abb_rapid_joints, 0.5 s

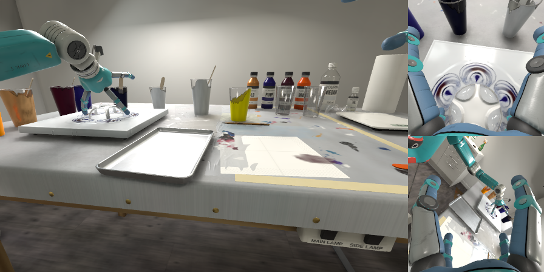R joints 50 45 -3 100 128 -83 46, 441 -167 1010, -18 97 -17, 98 19 1, 126, tips 0 -73 123, 72 0 123, 0 72 123, -72 0 123. L joints 59 49 -26 75 -147 63 -11, 734 404 838, 78 14 -61, 54 -63 55, 126, tips 0 93 109, 92 0 110, 0 -92 111, -92 0 110. Torso joints 271. Camera 172 13 901, 94 13 -32, 14 -99 0
T_ROB_R: MoveAbsJ [50.3,44.9,-3.1,99.8,128.2,-82.8,46.2], vmax, fine, tool0;
T_ROB_R: g_MoveTo 126.1;
T_ROB_R: Set_thumb [0.0,-72.5,123.2];
T_ROB_R: Set_index [72.4,0.0,123.3];
T_ROB_R: Set_middle [0.0,72.4,123.3];
T_ROB_R: Set_ring [-72.4,0.0,123.3];
T_ROB_L: MoveAbsJ [58.6,48.5,-26.4,74.7,-147.1,63.5,-10.6], vmax, fine, tool0;
T_ROB_L: g_MoveTo 126.1;
T_ROB_L: Set_thumb [0.0,92.8,109.3];
T_ROB_L: Set_index [92.4,0.0,110.3];
T_ROB_L: Set_middle [0.0,-91.8,110.7];
T_ROB_L: Set_ring [-92.3,0.0,110.4];
Set_torso [271.0];

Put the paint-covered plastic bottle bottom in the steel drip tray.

T_ROB_L: MoveAbsJ [57.6,49.1,-26.2,76.7,-147.2,64.1,-9.8], vmax, fine, tool0;
T_ROB_L: Set_thumb [0.0,87.2,113.8];
T_ROB_L: Set_index [86.4,0.0,114.3];
T_ROB_L: Set_middle [0.0,-85.8,114.7];
T_ROB_L: Set_ring [-86.3,0.0,114.4];
